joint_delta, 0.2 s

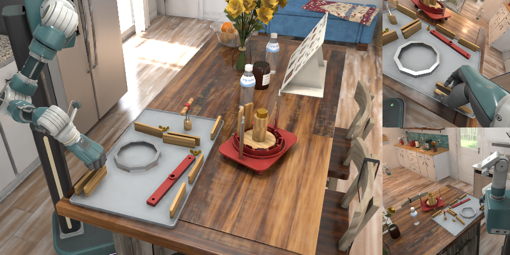R joints -41 7 78 114 65 -85 -17, 82 -495 67, 2 31 -95, 80 -57 -17, 11, tips 15 28 125, 15 65 125, 6 44 74, -10 41 66, -21 39 60. Torso joints 886. Base. Camera 79 -1581 904, 25 79 -56, 95 -31 -2

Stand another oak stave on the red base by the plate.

R503500494491497505496499t500500500i500500500m500500500r500500500l500500500 B500500500
